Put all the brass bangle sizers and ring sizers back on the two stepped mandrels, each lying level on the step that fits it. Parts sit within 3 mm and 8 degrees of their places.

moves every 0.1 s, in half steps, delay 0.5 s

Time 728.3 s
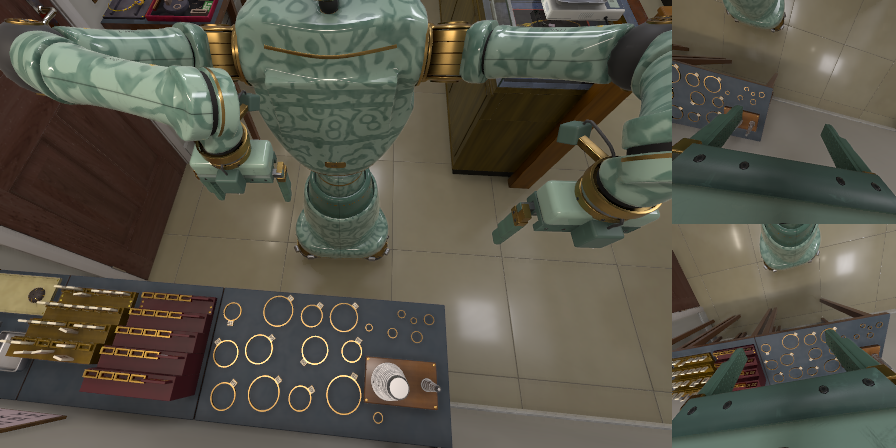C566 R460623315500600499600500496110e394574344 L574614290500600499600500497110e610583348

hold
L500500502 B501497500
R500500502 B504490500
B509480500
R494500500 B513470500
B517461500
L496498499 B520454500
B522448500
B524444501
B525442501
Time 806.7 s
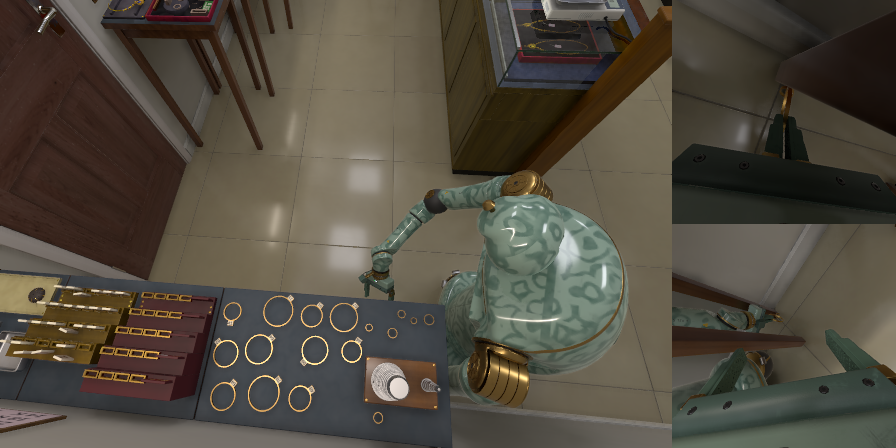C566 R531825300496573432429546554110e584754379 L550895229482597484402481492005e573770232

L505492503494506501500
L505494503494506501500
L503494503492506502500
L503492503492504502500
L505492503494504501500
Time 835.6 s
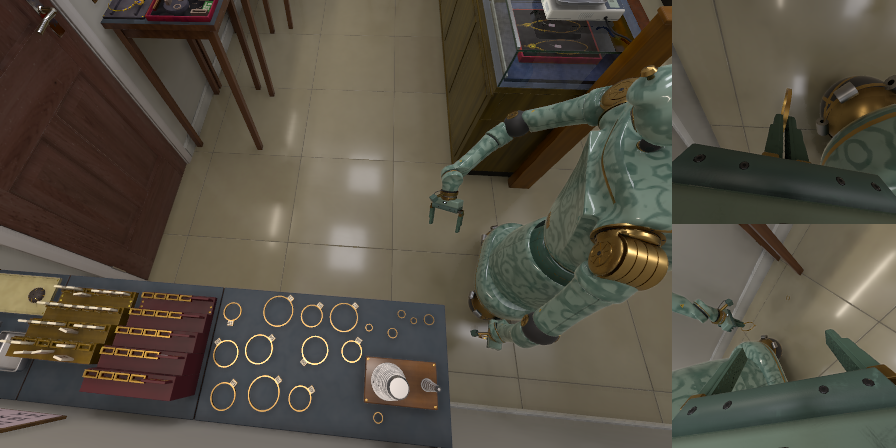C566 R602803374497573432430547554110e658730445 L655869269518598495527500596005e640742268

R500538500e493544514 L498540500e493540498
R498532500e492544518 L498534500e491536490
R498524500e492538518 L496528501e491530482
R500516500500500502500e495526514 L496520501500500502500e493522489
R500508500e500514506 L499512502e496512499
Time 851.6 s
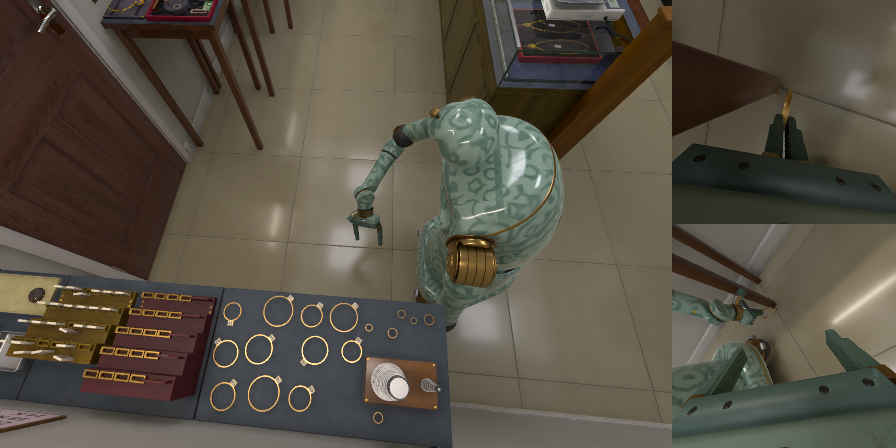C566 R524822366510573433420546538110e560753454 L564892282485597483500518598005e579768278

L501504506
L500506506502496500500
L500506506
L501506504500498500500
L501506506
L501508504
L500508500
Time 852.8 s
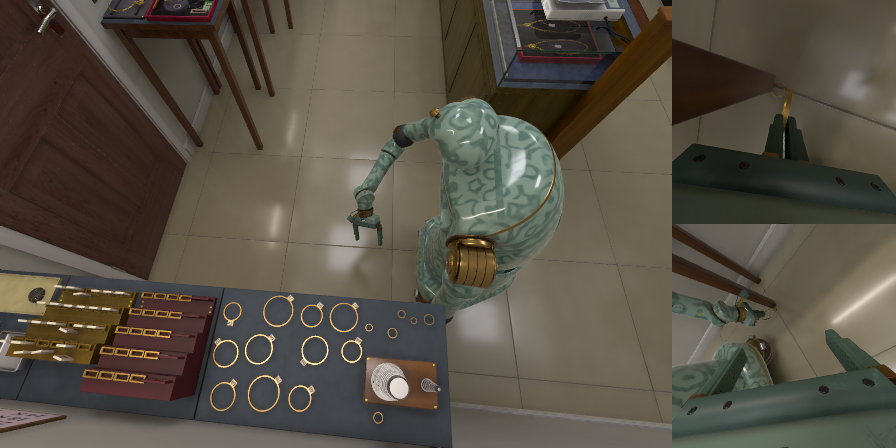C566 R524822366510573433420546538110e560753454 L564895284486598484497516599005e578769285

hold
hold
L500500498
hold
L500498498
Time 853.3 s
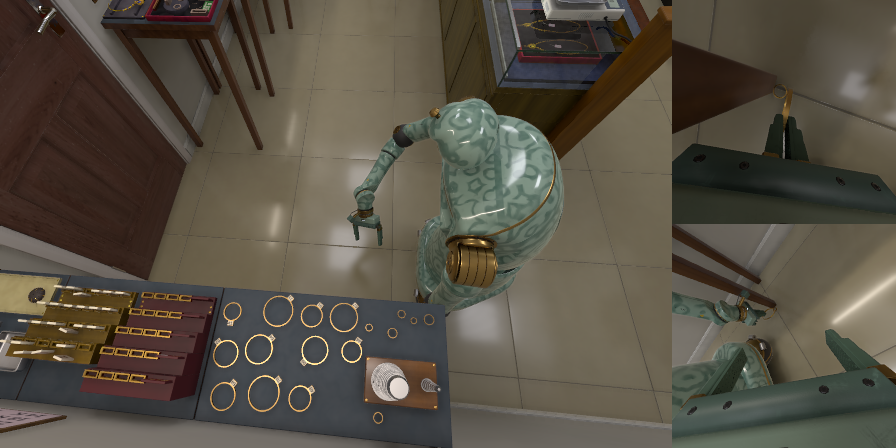C566 R524822366510573433420546538110e560753454 L563896283486598484497516599005e577770289

L500498498500498500500
hold
hold
hold
hold
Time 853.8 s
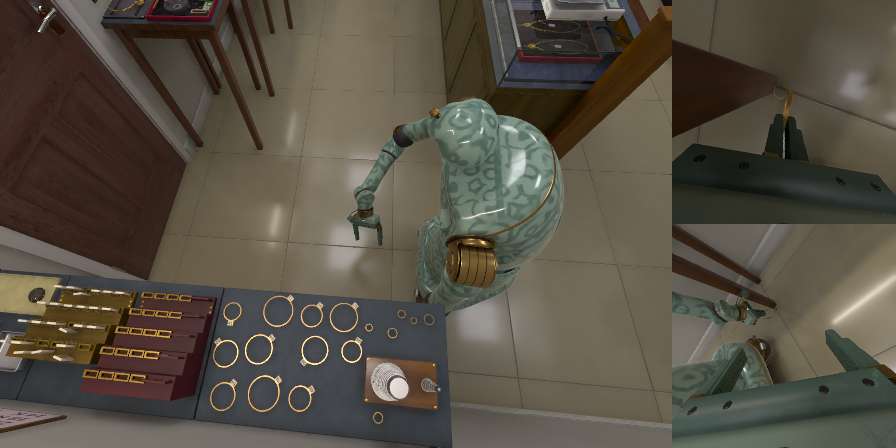C566 R524822366510573433420546538110e560753454 L563896282486598484497516599005e577770289

L500496500
hold
L500496498
L500496498
L502494500
L500494500
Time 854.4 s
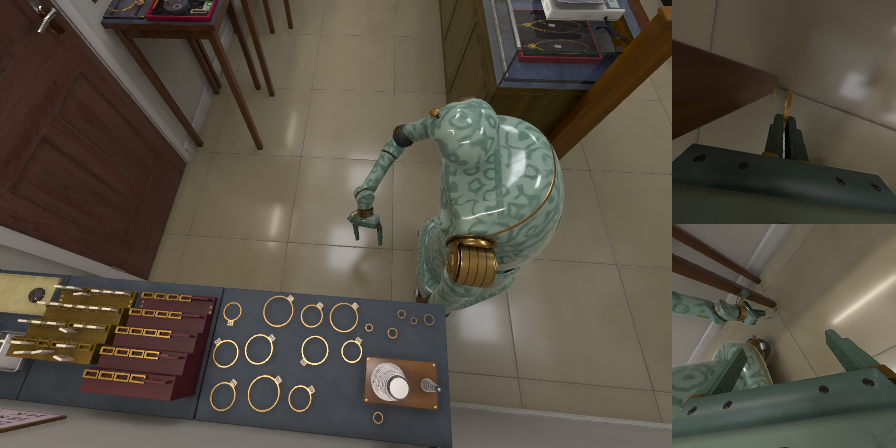C566 R524822366510573433420546538110e560753454 L563896282486598484497515599005e577770288

hold
L500496498
L500494500
hold
L500498500
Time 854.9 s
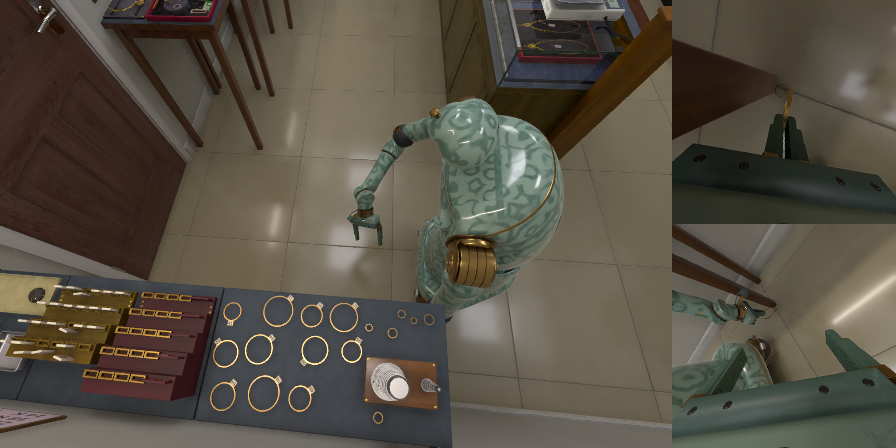C566 R524822366510573433420546538110e560753454 L564895282486598484497516599005e578769285

L500498500
L500498500
hold
hold
hold
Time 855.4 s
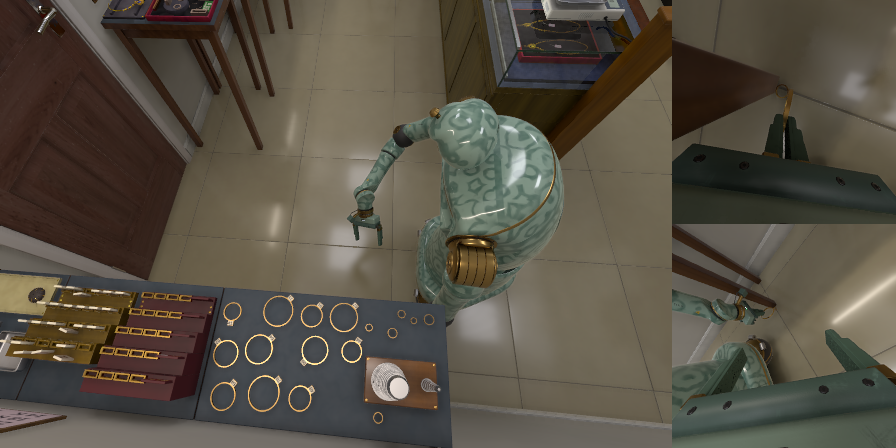C566 R524822366510573433420546538110e560753454 L563894282486598484497516599005e578769282

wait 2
L500500502
L499502504
L499502504
L499504504502500500500
L499506504
L500506502
L500506500
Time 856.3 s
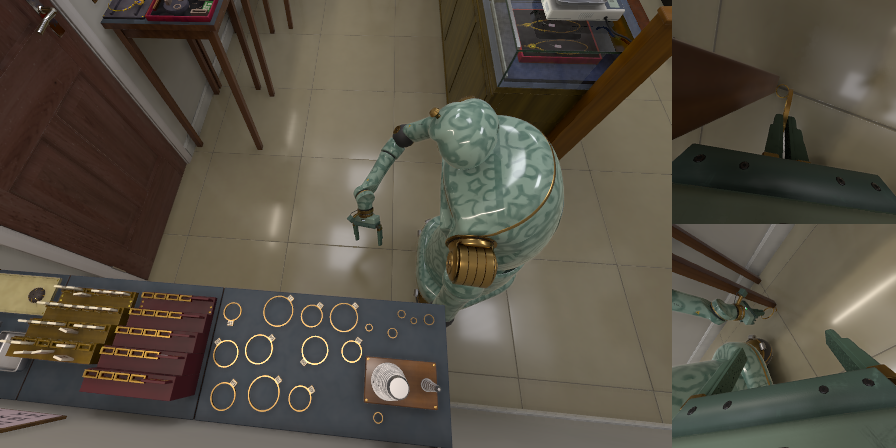C566 R524822366510573433420546538110e560753454 L563894282486598484497516599005e578769282

L500504494
L500502494
L500498494
L499494496498502500500
L501492496
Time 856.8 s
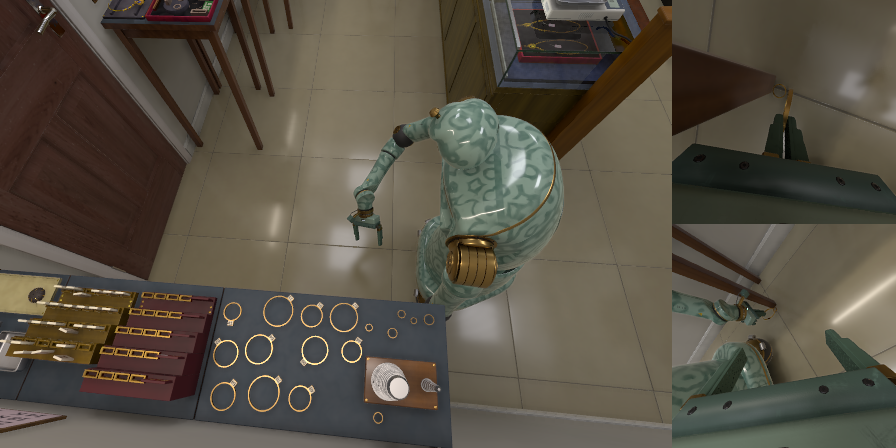C566 R524822366510573433420546538110e560753454 L563896283487598485497515599005e577769286

L501492496
L501492496
L501492496498502500500
L499492496
L499492496498502500500
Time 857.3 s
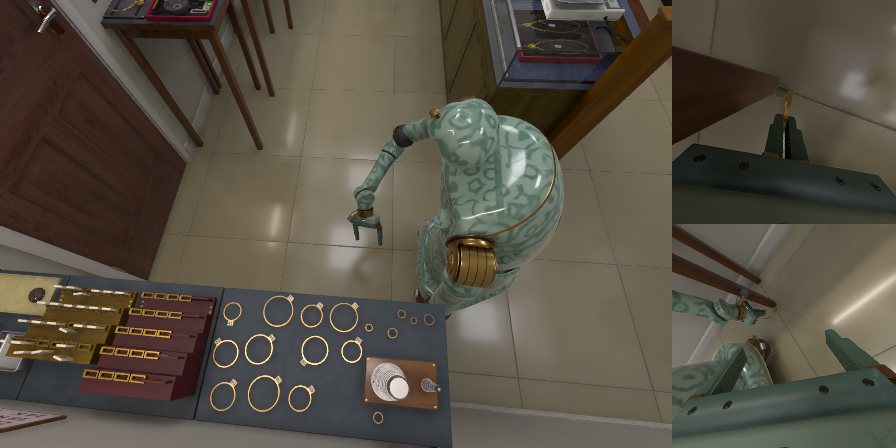C566 R524822366510573433420546538110e560753454 L563895282486598484498515599005e577770287

L501492496
L501492496496502501500
L501494496
L501494496496500501500
L500494494
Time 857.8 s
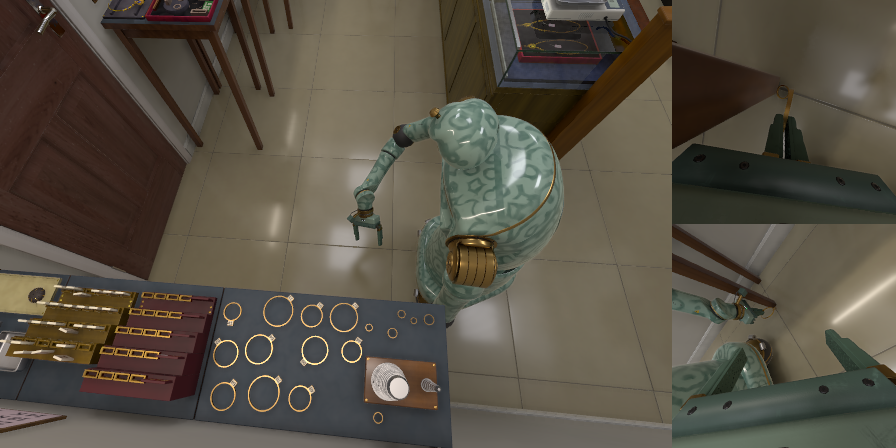C566 R524822366510573433420546538110e560753454 L563894281486598484499516599005e578768281

L499494494496502501500
L499496494
L500496494496502501500
L500496494
L500496494494500501500
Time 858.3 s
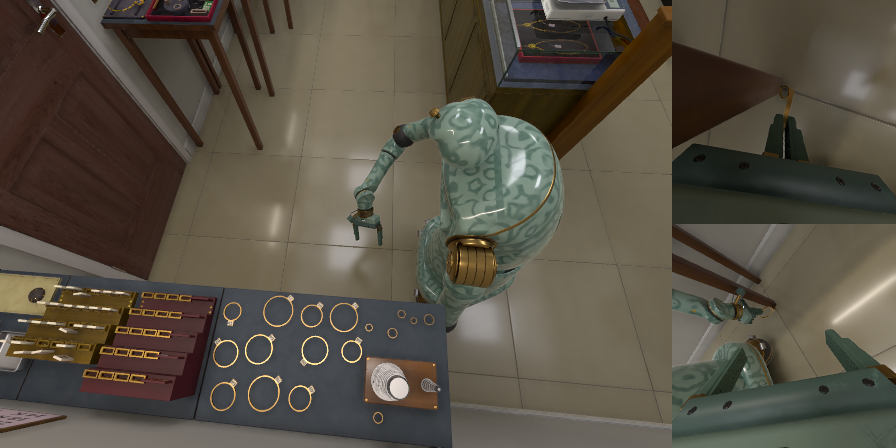C566 R524822366510573433420546538110e560753454 L563892281485597483500518598005e579767278

L499498494494500500500
L500498494494502500500
L500498494
L501500496496502501500
L499500496494502501500
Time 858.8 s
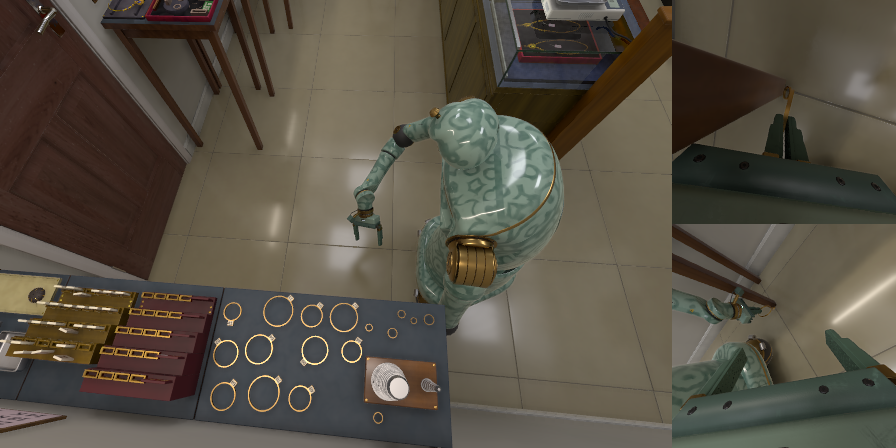C566 R524822366510573433420546538110e560753454 L563891279484597481502520598005e579767276

L501500496494502500500
L501500496
L501500496496500501500
L501500496496500501500
hold
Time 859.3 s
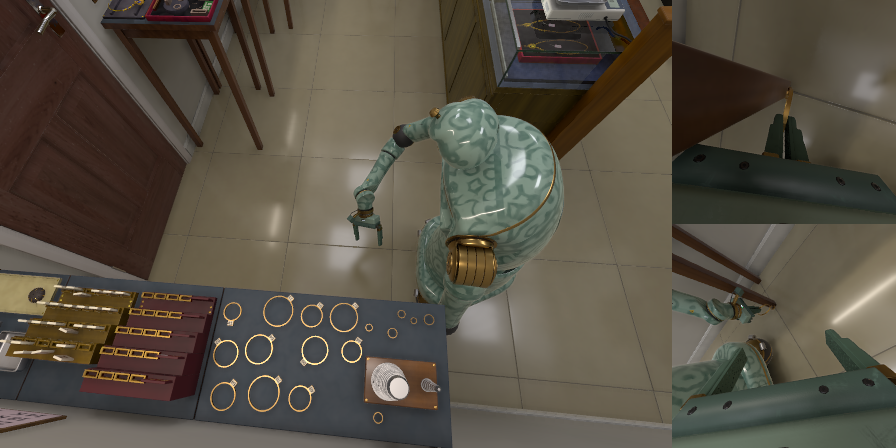C566 R524822366510573433420546538110e560753454 L563890278483596476503525597005e580767276

hold
L500500498
hold
hold
hold
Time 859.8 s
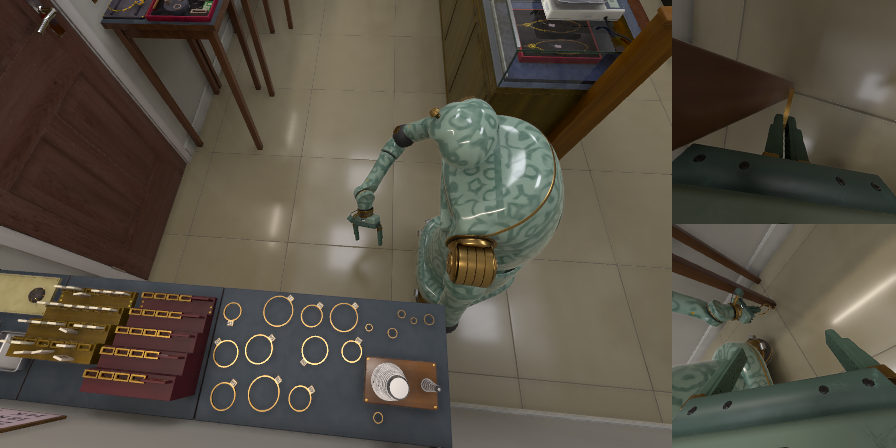C566 R524822366510573433420546538110e560753454 L563890277483595473504528596005e580767277

hold
L500498498
L500496498
hold
L500494500
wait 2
L500496500
L501494504500498502500
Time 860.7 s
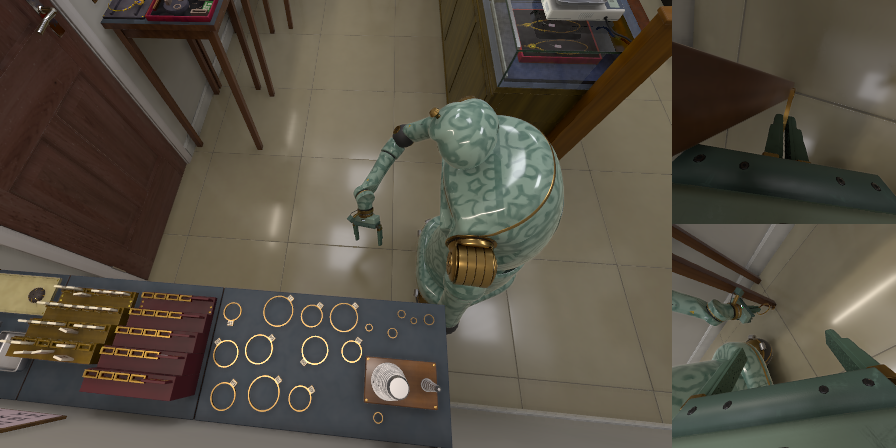C566 R524822366510573433420546538110e560753454 L563890276483595473504528596005e580767277

L502492508503494503500
L502492518505486505500
L502494524508478506500
L503498528508472508500
L503500526508468508500
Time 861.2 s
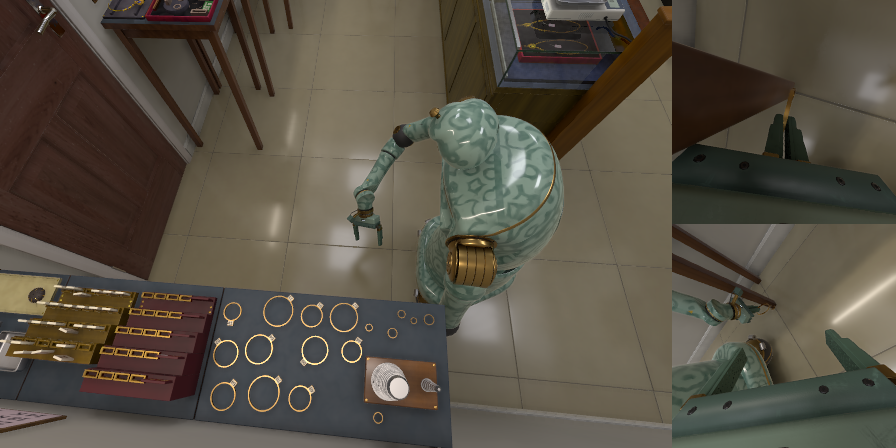C566 R524822366510573433420546538110e560753454 L563889277483595473503528596005e580767275

L503500526508466506500
L502500524506468507500
L499502521506468507500
L499502519506468507500
L499502519505468505500
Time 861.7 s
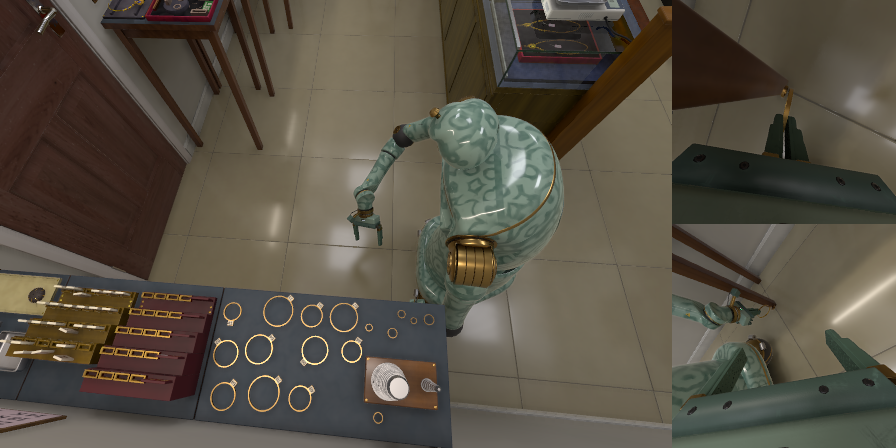C566 R524822366510573433420546538110e560753454 L564888282482595475484522596005e583766275

L498502515505468505500
L498504515505466505500
L497504513506466507500
L495504512506468507500
L496504509505468505500
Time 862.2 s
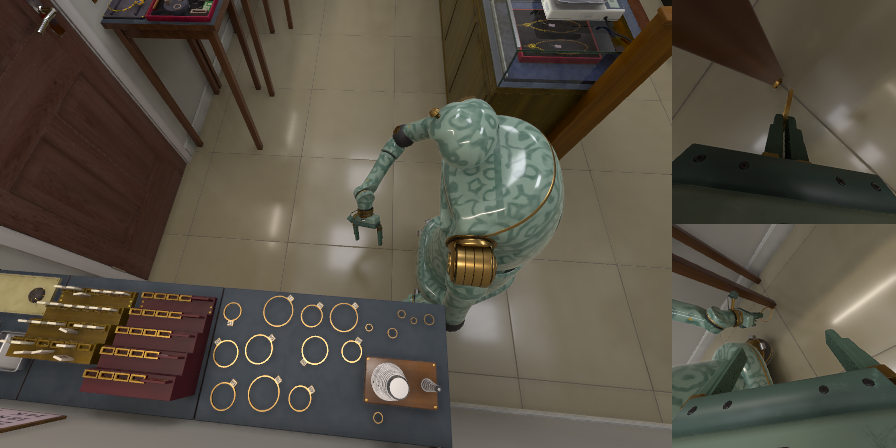C566 R524822366510573433420546538110e560753454 L564888288484596476454514588005e585767279

L496504507505468505500
L496504507505468505500
L495504503505466505500
L495506503505466505500
L494508501507468504500
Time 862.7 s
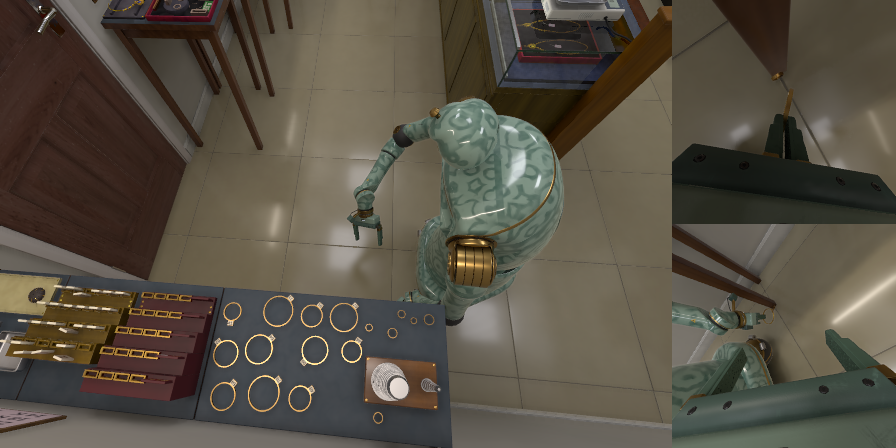C566 R524822366510573433420546538110e560753454 L563890291486596477429507570005e586769283

L493508498507468504500
L493508496508468506500
L495508495508468506500
L495510489508468506500
L496514483507470504500
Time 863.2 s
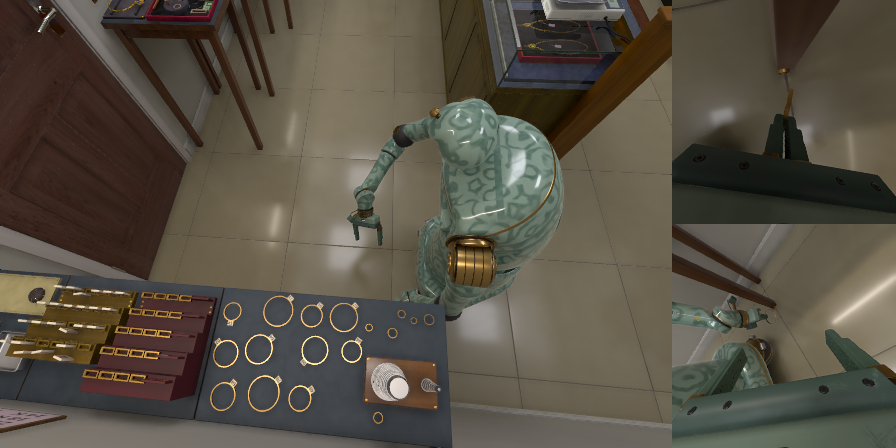C566 R524822366510573433420546538110e560753454 L562891293489597478411500545005e585770287

L495512479507478502500
L497508480505488503500
L498504482502494501500
L501502487
hold
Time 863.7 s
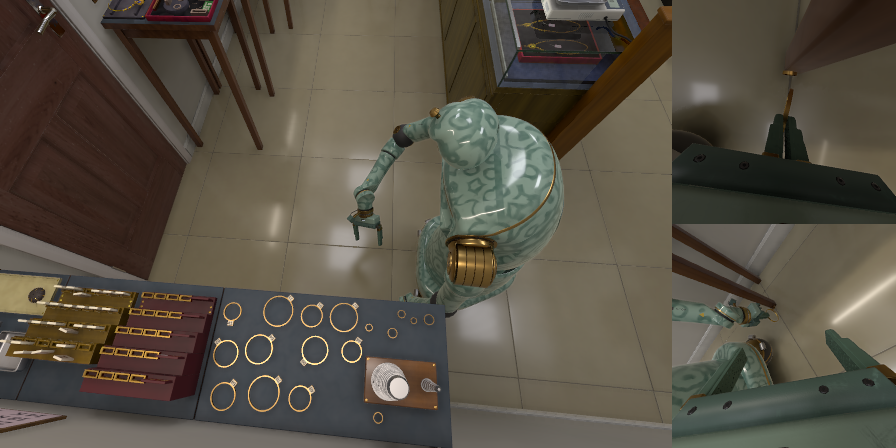C566 R524822366510573433420546538110e560753454 L560894291490598482402493516005e583770290

hold
hold
hold
hold
hold
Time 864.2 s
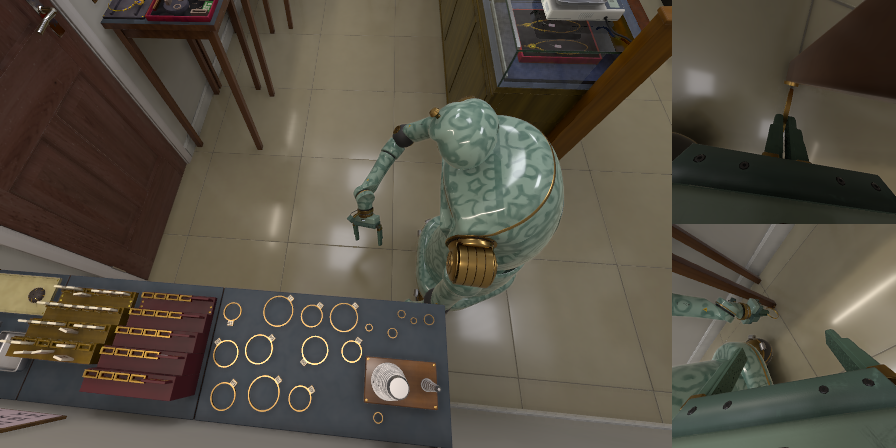C566 R524822366510573433420546538110e560753454 L560896287490598485401491507005e578771292

L500498498
L501498496500498502500
L500496494
L500496494
L500496494
L502494493500498500500
L502494493
L499494496499500502500
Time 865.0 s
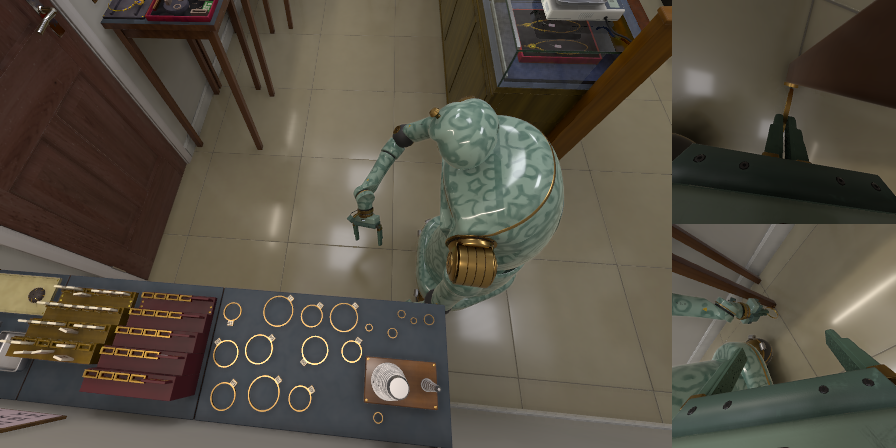C566 R524822366510573433420546538110e560753454 L560896286490598485401491507005e578770292

L500496498498500500500
hold
L500496500498500500500
L500494500
L500494502496498501500
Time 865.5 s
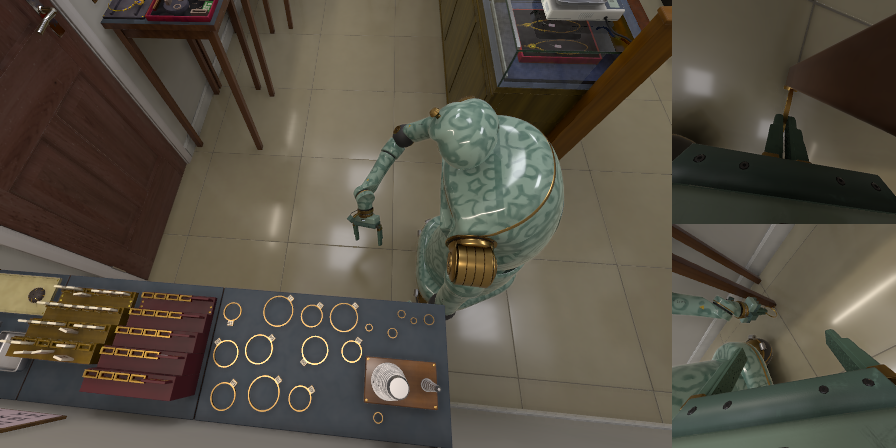C566 R524822366510573433420546538110e560753454 L560895284490598485401490506005e581770288

L499492504494498500500
L499490504491498498500
L499488504489498499500
L498488507489500499500
L498488507489500499500
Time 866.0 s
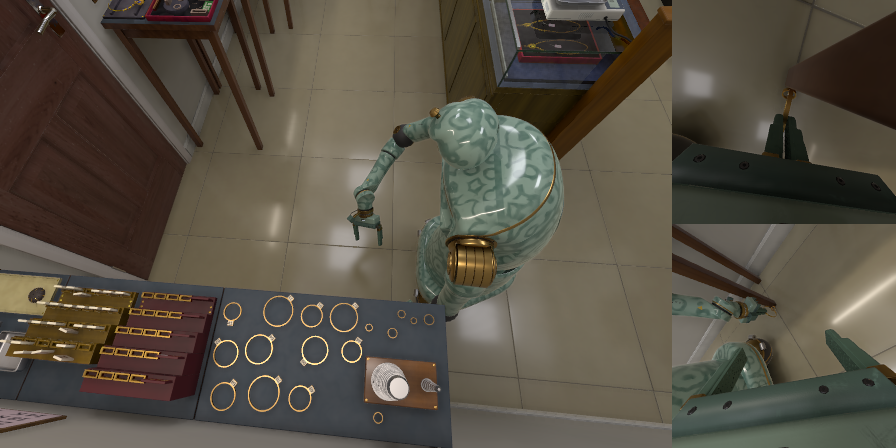C566 R524822366510573433420546538110e560753454 L560894284489598483401490506005e583770287

L498488507489498499500
L498488507489498499500
L499488504489498497500
L497490505489498497500
L497490505491498498500
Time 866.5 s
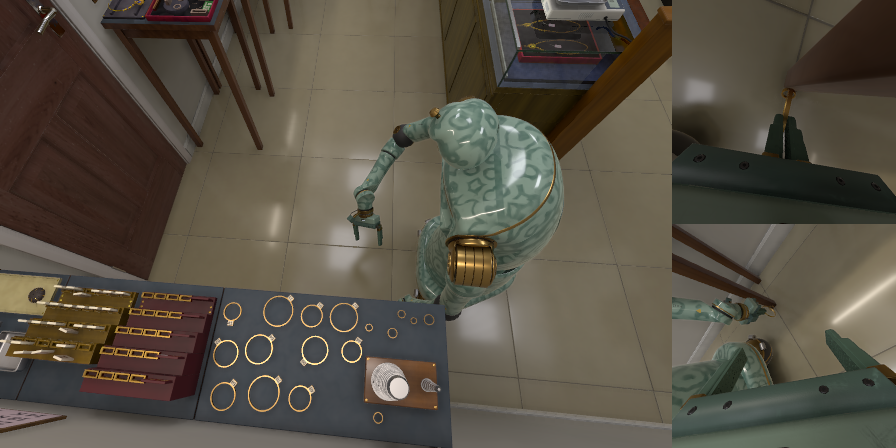C566 R524822366510573433420546538110e560753454 L560891286491596474400492505005e585770288

L497490505491500498500
L499490504489500497500
L498490507489498497500
L497488505491498496500
L497488505491500496500
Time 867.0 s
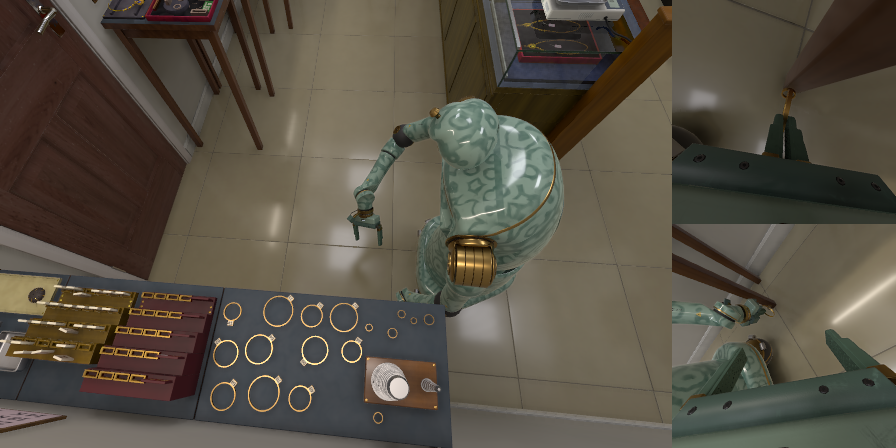C566 R524822366510573433420546538110e560753454 L559888287494593465400495504005e586770291

L499490504491500496500
L499492504491498496500
L499492502491500496500
L499494502493500498500
L499496502
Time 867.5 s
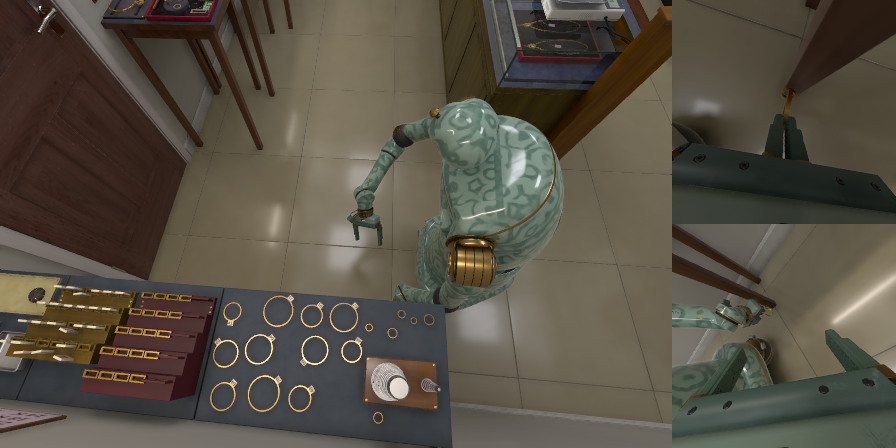C566 R524822366510573433420546538110e560753454 L558886288497590457400499503005e586770294

hold
L500498500
hold
hold
hold
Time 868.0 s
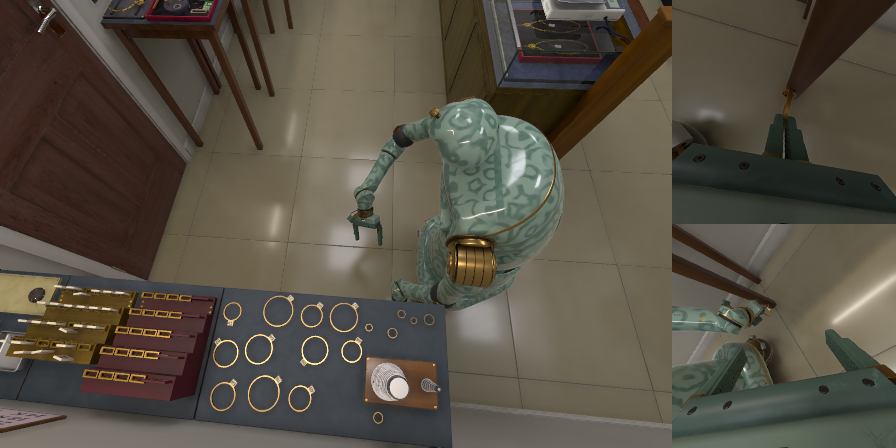C566 R524822366510573433420546538110e560753454 L558884289500587450400502503005e584771298

L500496500498500499500
L500494500496500499500
L499490502494500500500
L499486502491500498500
L499484502491500498500
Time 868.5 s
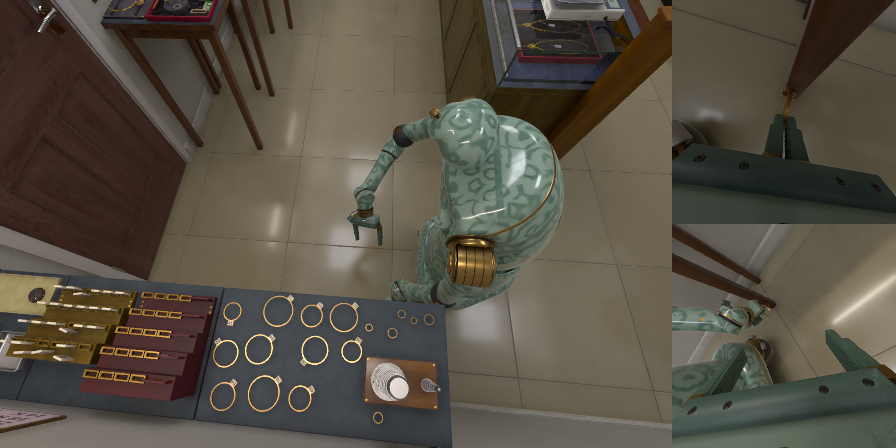C566 R524822366510573433420546538110e560753454 L558884289500587450400502503005e584771298

L499482502491500498500
L499482504489500499500
L499484504489500499500
L499484502489500499500
L499482502491500498500
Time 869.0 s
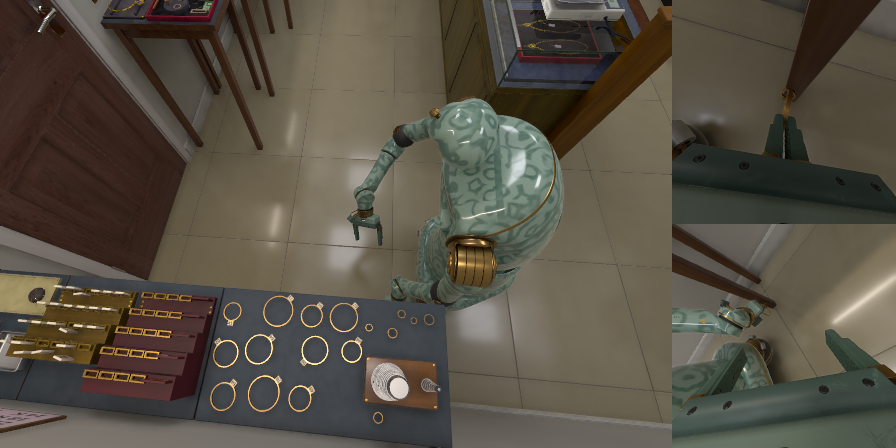C566 R524822366510573433420546538110e560753454 L558881290502584446400504503005e584771299

L499482502491500498500
L500484502489500499500
L499484502489500499500
L499484502489500499500
L499484502491500498500
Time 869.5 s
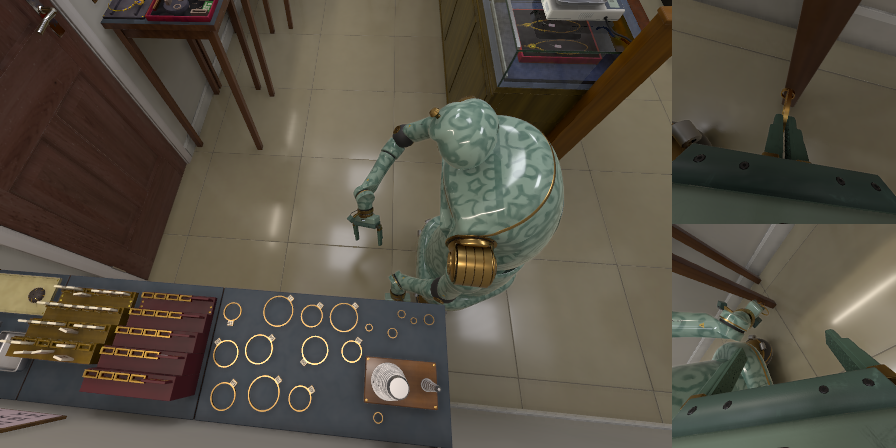C566 R524822366510573433420546538110e560753454 L557877291503579438400505502005e585771302

L499482502491500498500
L499482502489500499500
L500484502489500499500
L500484502492500500500
L498484500492500500500
